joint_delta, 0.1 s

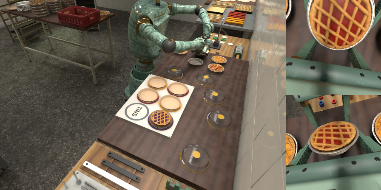R joints 97 35 -98 98 -80 47 -53, 517 -4 44, 1 72 -70, 100 0 2, 110. L joints 101 36 -103 99 -92 59 -50, 517 64 16, 0 -50 -87, -100 -1 0, 80. Torso joints 244. Base. Camera 715 -1460 790, -34 67 -66, 89 45 0

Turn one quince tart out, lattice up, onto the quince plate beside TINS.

R499482499493493493515500 L500498500499500500501499 B500500500
